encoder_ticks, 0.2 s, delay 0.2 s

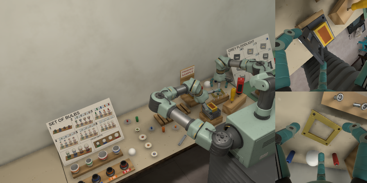R joints 88 31 -102 53 -111 93 98, 637 -307 56, 0 0 -100, 24 97 0, 101, tips 0 -58 147, 50 29 147, -50 29 147. L joints 101 24 -104 109 -94 57 -25, 449 -46 173, 0 -50 -87, 0 -87 50, 136, tips 0 112 126, 53 -23 148, -54 -23 148. Torso joints 347. Base. Camera -520 795 1344, 72 -28 -63, -44 -89 -12
3044,2402,885,2654,783,3102,3164,101,0,-58,147,50,29,147,-50,29,147,3201,2323,870,3286,983,2695,1767,136,0,112,126,53,-23,148,-54,-23,148,347,0,0,2048

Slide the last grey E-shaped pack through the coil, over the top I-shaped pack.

3044,2403,885,2657,782,3102,3166,101,0,-59,147,51,30,147,-50,30,147,3159,2362,843,3301,952,2665,1749,121,0,112,126,33,-20,147,-34,-20,147,347,0,0,2048
